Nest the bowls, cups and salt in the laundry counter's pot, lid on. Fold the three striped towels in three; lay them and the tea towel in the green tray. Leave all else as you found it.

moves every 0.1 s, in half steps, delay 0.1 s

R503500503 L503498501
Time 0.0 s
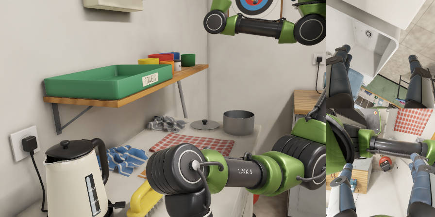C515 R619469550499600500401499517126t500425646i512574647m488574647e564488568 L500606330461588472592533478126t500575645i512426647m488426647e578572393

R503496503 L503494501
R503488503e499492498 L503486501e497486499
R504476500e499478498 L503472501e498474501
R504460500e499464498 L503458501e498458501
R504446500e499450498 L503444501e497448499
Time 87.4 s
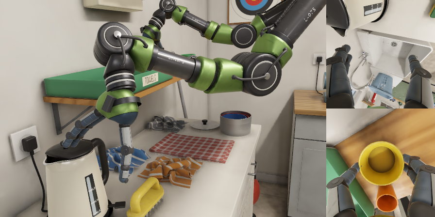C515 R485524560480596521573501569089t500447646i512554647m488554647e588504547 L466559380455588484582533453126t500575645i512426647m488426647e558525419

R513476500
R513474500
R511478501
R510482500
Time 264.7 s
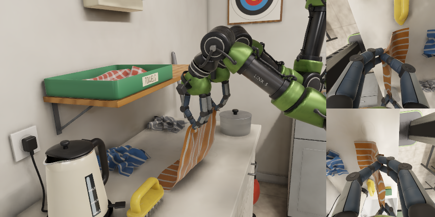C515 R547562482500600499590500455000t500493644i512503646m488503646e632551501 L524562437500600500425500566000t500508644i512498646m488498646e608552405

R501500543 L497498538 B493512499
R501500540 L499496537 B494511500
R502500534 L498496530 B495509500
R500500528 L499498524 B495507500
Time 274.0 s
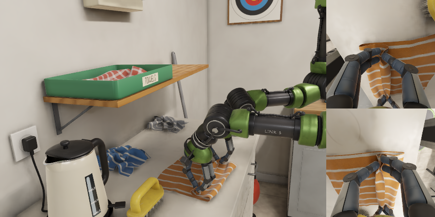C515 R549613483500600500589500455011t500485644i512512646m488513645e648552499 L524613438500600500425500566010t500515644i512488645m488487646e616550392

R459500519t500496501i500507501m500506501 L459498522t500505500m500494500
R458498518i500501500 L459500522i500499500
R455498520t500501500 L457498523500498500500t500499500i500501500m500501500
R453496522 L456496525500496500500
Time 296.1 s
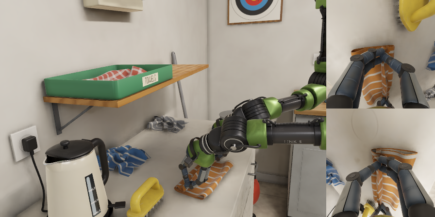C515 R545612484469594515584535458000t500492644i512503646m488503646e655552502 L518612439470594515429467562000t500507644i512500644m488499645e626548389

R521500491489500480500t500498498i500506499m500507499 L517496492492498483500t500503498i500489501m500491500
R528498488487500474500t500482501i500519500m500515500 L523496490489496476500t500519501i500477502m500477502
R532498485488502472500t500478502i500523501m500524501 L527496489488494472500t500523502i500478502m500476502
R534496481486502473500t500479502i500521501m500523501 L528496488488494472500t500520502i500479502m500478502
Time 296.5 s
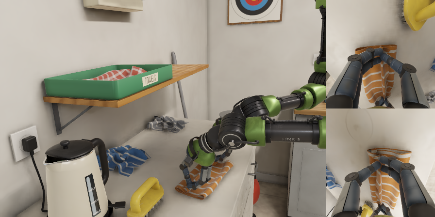C515 R547612483476596512586526457001t500490643i512508645m488508645e655552502 L520612438476596512427474563000t500510643i512493645m488492645e625548389

R534498481489506476500t500491501i500511501m500513501 L530496486490494475500t500509501i500489501m500490501
R534498478488508479500i500504500 L530498486490494477500t500502500m500496500
R535498480489510480500t500501500 L531498488491494479500
R534498481491510482500 L530498489491494482500
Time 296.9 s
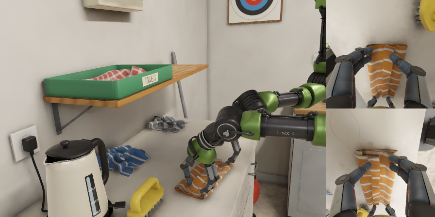C515 R553612480491599505588510453039t500471646i512527647m488528646e653552501 L525612436491599505422490561038t500529646i512474647m488473647e623549389

R528498483493510485500 L527498489493496485500
R523498487494508489500 L521498491494498489500
hold
R509500495
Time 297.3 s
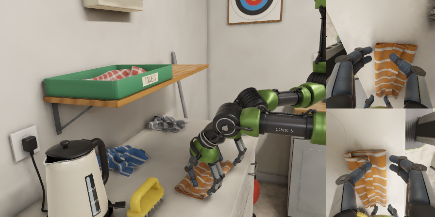C515 R557612477499600501586501448039t500472645i512527647m488528646e653552501 L529612434499600501420499560038t500529645i512474647m488473647e623549389

hold
hold
hold
R497490502498500494500 L496492501498502494500
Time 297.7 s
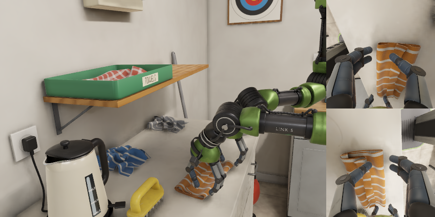C515 R558612477500600500585500448039t500472645i512527647m488528646e653552501 L529612434500600500420500560038t500529645i512474647m488473647e623549389

R491480507496498488500 L486484501496504488500
R480468513489498480500 L472474504492508481500
R471464518487496474500 L461468508489510473500
R460472524486498473500 L449474513488510472500
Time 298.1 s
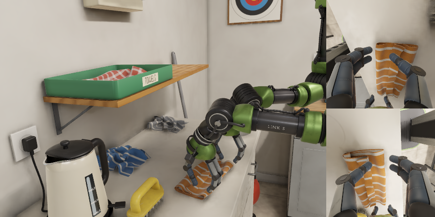C515 R556609478506600497585493448039t500472645i512528647m488528646e650552500 L527609434506600497422506562038t500529645i512474647m488473647e619550391

R452486530488498472500 L441486516488508472500
R451502531489500476500 L444502516489508476500
R457514529491500479500 L453514514491506479500
R472526520 L469524509494504487500
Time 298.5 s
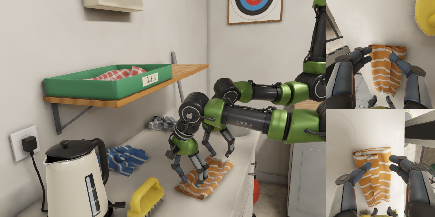C515 R548607483522597489583476450039t500472645i512528647m488528646e636552497 L518608437521597489427523565038t500529645i512474647m488473647e599552399

R489532509497500492500 L487532503
R506532501 L503532498
R517526492 L515526493
R527518489 L524516489500500500500
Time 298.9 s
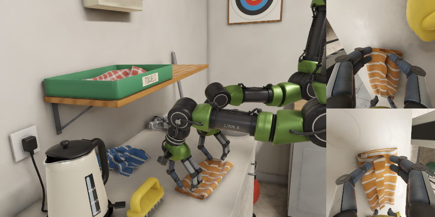C515 R548612484525596488582472451039t500472645i512528647m488528646e634551496 L516613437524596488429526565038t500528645i512474647m488473647e596552401

R530510486 L528508488
R533504484 L532502485
R536500484 L533500484
R535498483 L533500484
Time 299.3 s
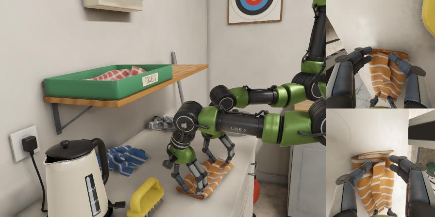C515 R552614481525596488582472451039t500472645i512528647m488528646e638552497 L520614435525596488429526565038t500528645i512474647m488473647e600552399

R536498484 L533498484
R536498484 L534498486
R535496483 L534496486
R535494483501500504500 L536494487501498504500
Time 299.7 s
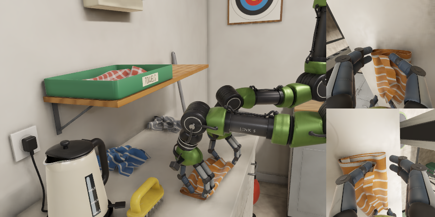C515 R557613479525596488582473451039t500472645i512528647m488528646e641552497 L525614433525596488428526565038t500528645i512474647m488473647e604552398

R530490484503500508500 L534490488503498508500
R522484485508502517500 L529484492505494516500
R514478489510502523500 L522478498509494524500
R507478492511502524500 L514478502509492524500
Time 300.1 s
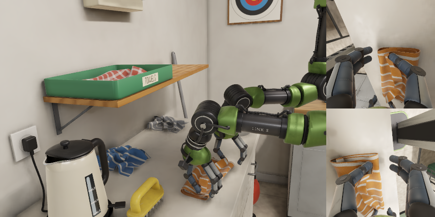C515 R560612476520598490584478450039t500472645i512528647m488528646e646552498 L529613431520597490426522564038t500528645i512474647m488473647e611551395

R503482495509502521500 L510482503509494521500
R500488497 L504488502
L503494500503498508500
L500496500
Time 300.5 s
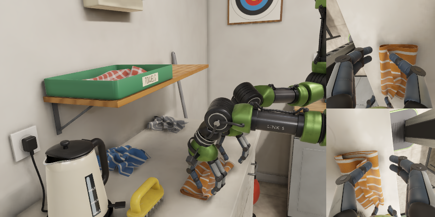C515 R561609476509599495585489448039t500472645i512528647m488528646e651552500 L530610431510599495423511562038t500528645i512474647m488473647e619550392

hold
hold
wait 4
L503502500
hold
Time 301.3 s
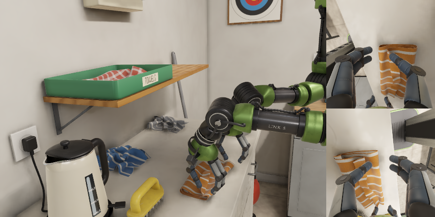C515 R561609476509599495585489448039t500472645i512528647m488528646e651552500 L530610431509599496422510562038t500528645i512474647m488473647e619550392

hold
hold
L502498499
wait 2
R498496501502498503500t500508500i500492500m500492500 L500494503501502502500t500492500i500509500m500508500
R494494502504496505500t500512500i500488500m500488500 L495488507502502503500t500488500i500512500m500512500
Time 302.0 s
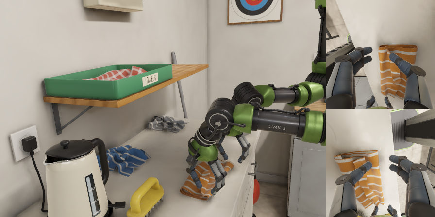C515 R560609476509599495585489448039t500472645i512528647m488528646e651552500 L530610431509599495422510562038t500528645i512474647m488473647e619550392

R485490504503492508500t500512500i500488500m500488500 L490482513503506508500t500488500i500512500m500512500
R477488506503488508500t500503500i500498500m500498500 L488478520505506509500t500497500i500502500m500501500
R468490508503488508500t500508497i500494498m500494498 L488484530503508508500t500492497i500507498m500507498
R462494510501488504500t500503500i500497500m500497500 L489492537t500497500i500504500m500504500
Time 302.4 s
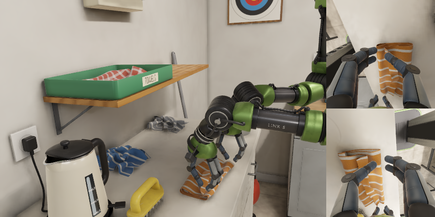C515 R558608477506600497587493451018t500483646i512517647m488517647e650552500 L529608433506600497424506564017t500518645i512484647m488482647e619550391

R456500509500488503500t500507497i500494498m500494498 L489500544500506503500t500492497i500507498m500507498
R456502509498486501500t500515494i500488496m500488496 L488504546500506503500t500484493i500513495m500513495
R455502510500486500500t500500501i500498501m500498501 L490506546498508501500t500500501i500500501m500501500
R456502509501488502500t500503500i500497500m500497500 L490508546t500498500i500503500m500503500
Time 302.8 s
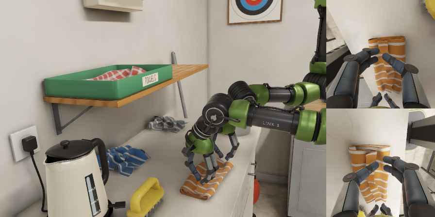C515 R551608478505600498590494458000t500494641i512509644m488509644e646552498 L527608440504600497426505567000t500506641i512493644m488492644e614551392

R456504509501488502500t500509496i500492497m500492497 L492508545500506500500t500508505i500494503m500495503
R461506508500490503500t500495502i500502501m500502501 L494510541501506502500
R472512507498492501500i500504502m500504502 L496516531
R482518504 L499520518
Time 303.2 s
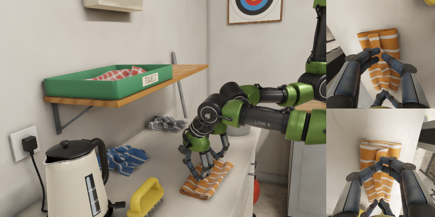C515 R544609480505600498593495463000t500494642i512507644m488507644e641552497 L525609447504600496428505569005t500512645i512489646m488489646e610551393

R494524502 L501524507t500501500
R500526500 L502526503
R503526500 L501526502500500500500
R502526499 L501526502
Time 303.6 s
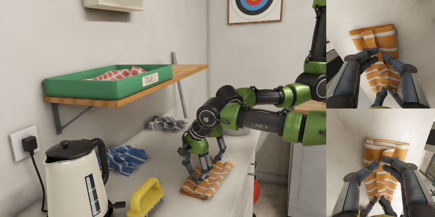C515 R542612480505600498593495465007t500487645i512512647m488512647e640552497 L525613448503600497429505570007t500513645i512488647m488488646e609552393

R502522499 L500520500
R502516499 L502516499
L502510499
R503504500
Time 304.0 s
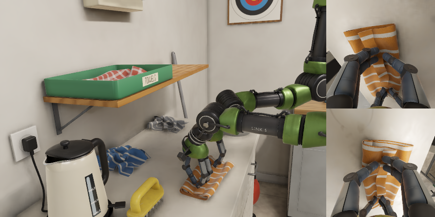C515 R542616480505600498593495465008t500487645i512512647m488512647e640552497 L525616448504600497429505570007t500513645i512488647m488488646e609552393

hold
hold
R503502500502500503500 L503504500501500502500i500499500
R502502499502500506500 L503504500502500503500
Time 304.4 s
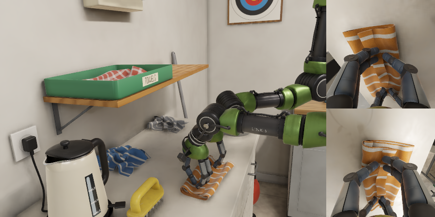C515 R542616480505600498593495465008t500487645i512512647m488512647e640552497 L525617448503600497429505570007t500513645i512489647m488488646e609552393

L504504499504500505500m500499501
R503502500
Ri500501500 Lt500501501
Rm500501500
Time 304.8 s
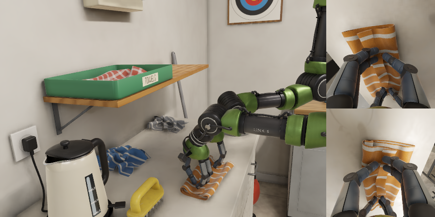C515 R542616480502600499593498465008t500487645i512512646m488512646e641552497 L525617448501600498429502570007t500513645i512488646m488488646e610551393

L502504499t500501501
hold
R504502499t500495500i500506500m500506500 L503504498t500506500i500495500m500495500
R510502497501500502500t500487500i500516500m500516500 L509504493t500516500i500485500m500485500
R521502494t500479501i500528500m500528500 L517504486t500528499i500474500m500473499
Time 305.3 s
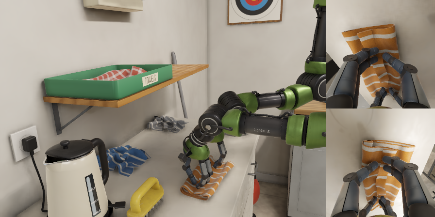C515 R543616480502600499593498465011t500485645i512513646m488513646e641552497 L525617448501600499429502570009t500514645i512487646m488487646e610551393

R527502492t500469499i500538498m500538498 L521504481501500502500t500538498i500463499m500462499
R527502492501500502500t500467499i500540498m500532498 L522502480t500539496i500462497m500461496
R521502494t500470497i500533496m500512499 Lt500531496i500476498m500478499
Rt500479497i500516498m500503501 L511502491t500520496i500494500
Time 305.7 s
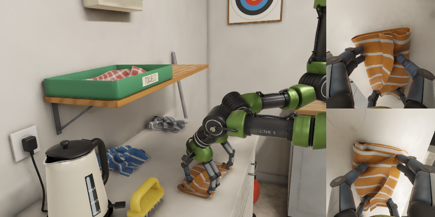C515 R546616479501600500594499465077t500455645i512550645m488549645e644552498 L527617446500600499429501570084t500551643i512451645m488451645e613551391

Rt500496499i500499501m500496501 Lt500503500i500507502m500506502
Rt500519501i500481503m500489501 Lt500487504i500510502m500510502
Rt500535499i500471502m500481499 Lt500483504i500508501
Rt500506502i500493502m500498501 Lt500486504m500506501
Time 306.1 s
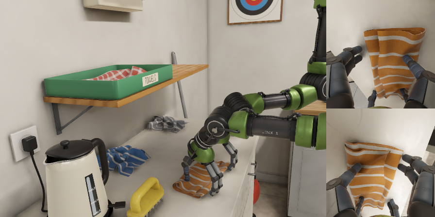C515 R547617479501600500594499465078t500452644i512550645m488544646e645552498 L528617445501600499429501570086t500556643i512453646m488452646e614551390

Rt500504501i500495501m500496500 Lt500491501
Rt500509499i500490499m500489499 Lt500493501
Rt500518497i500485498m500484498 Lt500494501
Rt500512498i500490499m500489499 Lt500495500i500504500m500503500
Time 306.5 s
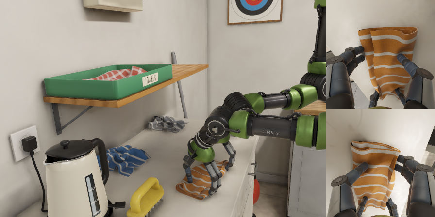C515 R547616479501600500594499465051t500467644i512537646m488533646e645552498 L528617445500600500429500570073t500546645i512456646m488456647e615551390

Rt500505500i500495500m500494500 Lt500493500i500507500m500506500
Ri500497501m500497501 Lt500493499i500508500m500507499
Rt500499502i500499501m500498501
Lt500496500i500504500m500504500
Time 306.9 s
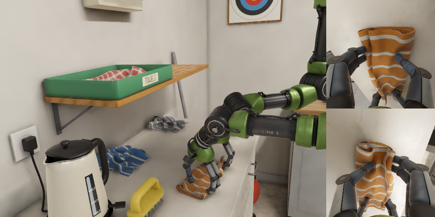C515 R547617479501600500594499465034t500476644i512529646m488524646e645552498 L528617445500600500429500570062t500541645i512462646m488462646e615551390

Li500503500
Ri500499500
hold
Lm500501500
hold
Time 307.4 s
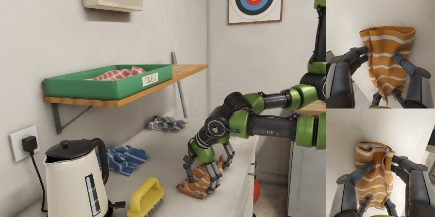C515 R547616479501600500594499465033t500475645i512528646m488524646e645552498 L528617445500600500429500570057t500539645i512465646m488465647e615551390

hold
R504496499506502513500i500501500 L505496496510500510500
R507490499510504528500t500496501i500502501m500503501 L508490494519498521500
R509486498515506542500t500492501i500505501m500508501 L509484493529498530500
R512482499516504543500t500490500i500506500m500510500 L511480494532498534500
R510486497512502534500t500492500 L508482494524498527500
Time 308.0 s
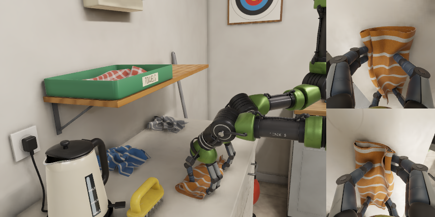C515 R547616479490599504592510463039t500472645i512530647m488526647e649552500 L528616445493599508429489569056t500538645i512465646m488465647e620549388

Rm500505500 Lt500503500i500496500m500496500
Ri500501500 Lt500507500i500491500m500491500
hold
Lt500505500m500494500
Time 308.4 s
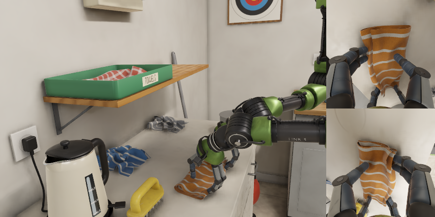C515 R548614478476597510589526463053t500464645i512534646m488534647e654552502 L529614444481597518430474567064t500542645i512460646m488460647e627547385

hold
Rt500501500i500499500m500499500 Lt500499500i500501500m500501500
R504498499502502503500t500509500i500491500m500490500 L506498498501500502500t500490500i500510500m500510500
R509498498503500508500t500512500i500488500m500488500 L509498495504500505500t500488500i500512500m500512500
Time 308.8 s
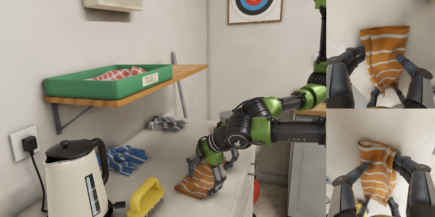C515 R548614478476597510589526463052t500465645i512534647m488534647e654552502 L529614444481597518430474567070t500544645i512457646m488457647e627547385

R510500497505500509500t500512500i500488500m500487500 L509498493508500507500t500488500i500512500m500512500
R512500496504500512500t500505500i500496500m500499499 L509500493509500508500t500488500i500512500m500512500
R512500496503500510500t500508498i500494499m500493498 L509500493507500509500t500496500i500503500m500503500
R512500496503500510500t500504500i500496500m500496500 L509500493506498508500t500486497i500510498m500511498
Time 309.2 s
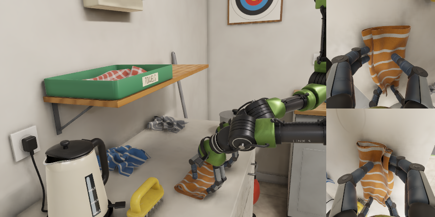C515 R549614478472595512588530464029t500476645i512523647m488522647e656552503 L529614444479595521431470566045t500531645i512469646m488469647e630546385

R512500496t500507498i500494499m500494499 L509500493t500498500i500501500m500502500
R510502497t500516494i500487496m500487496 L509502493502500503500t500489497i500509498m500510498
R509502498t500503499i500497499m500497499 L508502494t500502501i500501501m500501501
R508502497t500509497i500492498m500492498 L508502494t500493498i500506499m500506499
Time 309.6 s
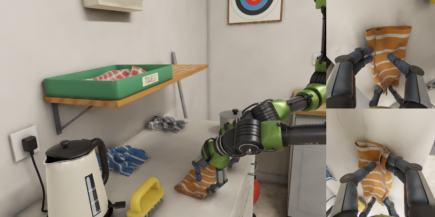C515 R550614477468594513587534464009t500488642i512514645m488514644e658552505 L531614442475594523432466565027t500521644i512477645m488477646e633545385

R508502497t500491504i500505502m500505502 L506502495t500504502i500498501m500498501
R508502497i500504502m500505502 L508502494
L508502494t500505502
L508502494
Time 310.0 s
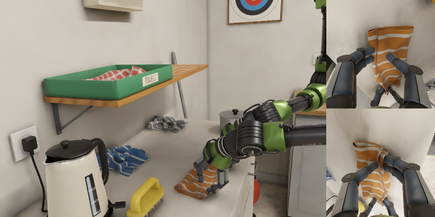C515 R551614477468594513587534464016t500483645i512516646m488516646e658552505 L532614442475594524432466565029t500523645i512477646m488477646e634544385

hold
hold
R500500500498500494500 L501502502495500494500
R498502501494500482500 L498504504486500483500
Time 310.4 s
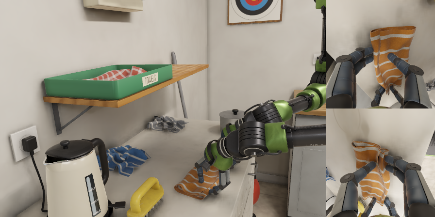C515 R552615477468594513587534464019t500481645i512517646m488518646e658552505 L532615441475594524432466565031t500525646i512476646m488477647e634544385

R496504501489500470500 L497506505477500475500
R494506502486500463500 L494508505472500471500
R494508502485500461500 L494510502471498470500
R494508502486500466500 L494512502473498473500
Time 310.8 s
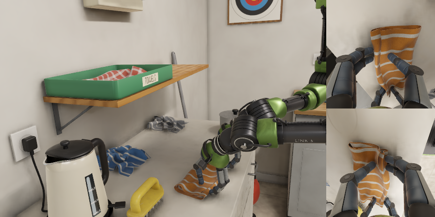C515 R551615477480598509590522463020t500481645i512517646m488518646e655552503 L532616442485598515430479568031t500525646i512476646m488477647e629546385

R497508500489500473500 L496510501480498478500
Lm500499500
hold
Ri500502501 Li500500501
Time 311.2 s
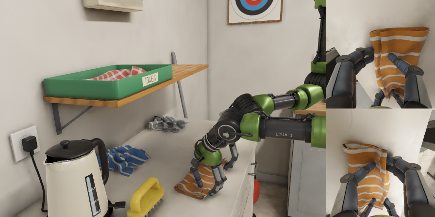C515 R551616477496600502592505462019t500481645i512517646m488518646e650552500 L532617442498600503427496569031t500525646i512476646m488477646e621549387

Lm500498501
Lt500501500
Ri500501501 Lt500499500i500500501m500500501
R503502500t500504500i500496500m500496500 Lt500495500i500505500m500505500
R504502499499500498500 L503504498
